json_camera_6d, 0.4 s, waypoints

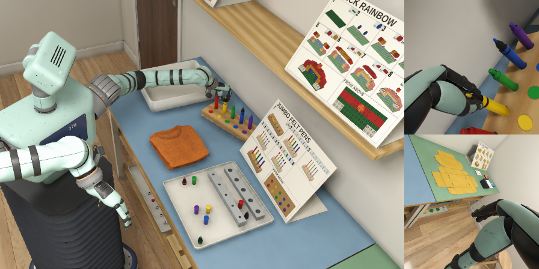R -230 209 1058, -5 74 67, 81 42 -41, 81, tips 13 -10 103, 18 89 104, 3 90 105. L 105 -165 1911, 7 64 76, -93 31 -18, 5, tips 13 -34 105, 19 -54 107, 3 -49 106. Base. Camera 2064, 5 -74 -67
{"right": {"position": [-0.230, 0.209, 1.058], "rotation": [0.584, -0.528, 0.617, 0.811, 0.422, -0.406], "gripper": 0.081, "thumb": [0.013, -0.010, 0.103], "index": [0.018, 0.089, 0.104], "middle": [0.003, 0.090, 0.105]}, "left": {"position": [0.105, -0.165, 1.911], "rotation": [0.353, 0.699, -0.622, -0.933, 0.313, -0.178], "gripper": 0.005, "thumb": [0.013, -0.034, 0.105], "index": [0.019, -0.054, 0.107], "middle": [0.003, -0.049, 0.106]}, "base": [0.000, 0.000, 0.000]}

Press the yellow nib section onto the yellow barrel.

{"right": {"position": [-0.231, 0.209, 1.057], "rotation": [0.584, -0.528, 0.617, 0.811, 0.422, -0.406], "gripper": 0.081, "thumb": [0.013, -0.010, 0.103], "index": [0.018, 0.089, 0.104], "middle": [0.003, 0.090, 0.105]}, "left": {"position": [0.104, -0.157, 1.918], "rotation": [0.353, 0.699, -0.622, -0.933, 0.312, -0.179], "gripper": 0.000, "thumb": [0.010, -0.033, 0.104], "index": [0.018, -0.047, 0.106], "middle": [0.003, -0.044, 0.104]}, "base": [0.000, 0.000, 0.000]}
